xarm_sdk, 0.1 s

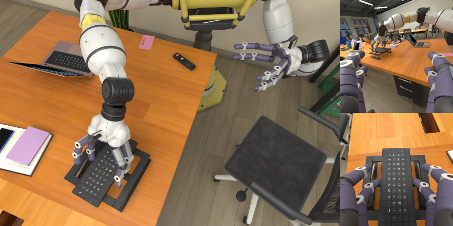R 1047 -594 115, 53 -31 -79, -51 -86 0, 167, tips 29 -96 235, 29 97 235, -29 72 238, -29 -72 238. L 654 58 232, 15 -99 -7, -98 -13 -18, 202, tips 29 117 235, 29 -117 234, -29 -117 234, -29 117 234. Camera 1319 -343 977, -51 3 -86, 6 100 0
right.set_servo_cartesian([1046.5, -594.2, 115.2, 179.8, -37.7, -30.4])
right.set_gripper_position(704)
right.move_thumb(29.5, -96.0, 235.1)
right.move_index(29.5, 96.6, 235.0)
right.move_middle(-29.5, 72.3, 238.1)
right.move_ring(-29.5, -72.1, 238.1)
left.set_servo_cartesian([654.2, 58.2, 231.9, -111.6, -79.1, -150.3])
left.set_gripper_position(850)
left.move_thumb(29.5, 116.9, 234.5)
left.move_index(29.5, -116.9, 234.5)
left.move_middle(-29.5, -116.9, 234.5)
left.move_ring(-29.5, 116.9, 234.5)

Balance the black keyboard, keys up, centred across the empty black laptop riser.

right.set_servo_cartesian([1045.6, -594.5, 118.6, 179.7, -37.8, -30.4])
right.set_gripper_position(726)
right.move_thumb(29.5, -99.1, 234.6)
right.move_index(29.5, 98.1, 234.8)
right.move_middle(-29.5, 70.8, 239.5)
right.move_ring(-29.5, -71.1, 239.5)
left.set_servo_cartesian([654.7, 58.0, 231.6, -111.8, -79.1, -150.1])
